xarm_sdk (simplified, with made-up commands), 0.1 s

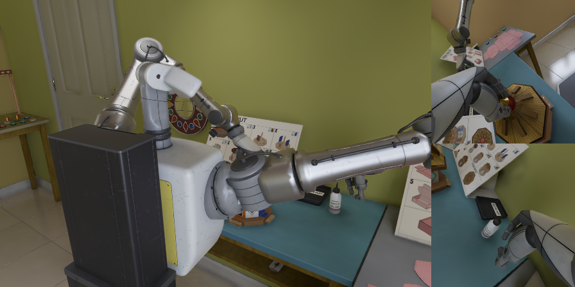R 577 -401 97, 0 0 -100, 82 58 0, 8, tips 17 33 122, 18 68 124, 7 47 80, -11 44 71. L 449 -61 155, 0 1 -100, 11 99 1, 18, tips 15 -30 134, 25 -65 134, 7 -64 135, -11 -45 62. Base. Camera -507 -497 650, 81 48 -33, 50 -86 -3
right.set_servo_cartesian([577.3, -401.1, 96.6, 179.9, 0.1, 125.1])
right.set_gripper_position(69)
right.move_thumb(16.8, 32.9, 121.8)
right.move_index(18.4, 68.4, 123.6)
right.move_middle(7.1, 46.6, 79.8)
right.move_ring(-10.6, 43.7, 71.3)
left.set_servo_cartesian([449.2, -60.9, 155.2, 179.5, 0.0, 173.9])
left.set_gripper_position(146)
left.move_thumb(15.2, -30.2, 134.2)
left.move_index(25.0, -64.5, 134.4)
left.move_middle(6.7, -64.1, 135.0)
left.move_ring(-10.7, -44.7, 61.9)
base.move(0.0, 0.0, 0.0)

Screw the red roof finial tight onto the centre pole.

right.set_servo_cartesian([576.6, -401.6, 96.7, 179.8, 0.1, 125.1])
right.set_gripper_position(68)
right.move_thumb(16.9, 32.7, 121.8)
right.move_middle(7.0, 47.0, 80.0)
right.move_ring(-10.6, 43.7, 71.4)
left.set_servo_cartesian([449.5, -59.4, 155.5, 179.5, -0.1, 152.9])
left.set_gripper_position(25)
left.move_thumb(16.2, -47.0, 129.3)
left.move_index(24.5, -61.3, 133.3)
left.move_middle(6.7, -58.3, 132.7)
left.move_ring(-10.7, -45.6, 60.6)
base.move(-0.1, -0.1, 0.0)
